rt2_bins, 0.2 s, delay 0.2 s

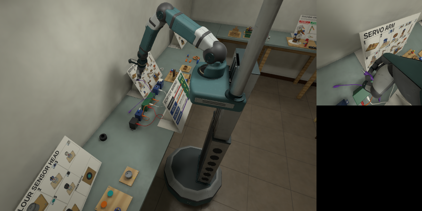R 573 -189 224, 3 53 -85, 25 -83 -50, 0, tips 19 35 106, 19 55 108, 6 45 62. Base. Camera 119 848 1043, 19 -69 -70, -96 -27 0

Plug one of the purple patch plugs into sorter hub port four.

0 101 121 98 131 130 110 255 128 128 128 128 128 128 128 127 129 128 128 128
